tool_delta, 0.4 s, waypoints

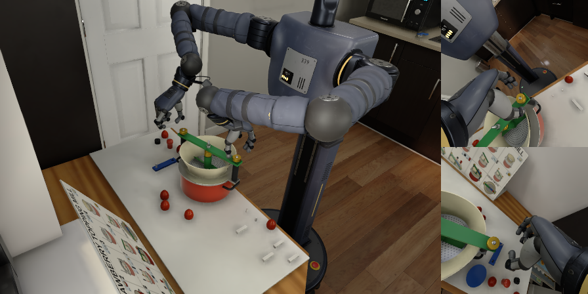R -135 629 962, 0 100 0, -72 0 -69, 26, tips 16 18 107, 16 74 108, 6 44 75, -10 40 66, -21 39 60. L 92 604 808, 0 100 0, -82 0 -57, 54, tips 15 -12 124, 24 -81 125, 7 -82 125, -10 -40 62, -22 -40 56. Camera 827, 4 59 81, 100 -6 0

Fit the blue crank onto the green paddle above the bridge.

R488506527500500465492t500507498i501493498m500500497r500501499l500500499 L563505486500501470501t500500500i500500500m500500500r500500503l500500502
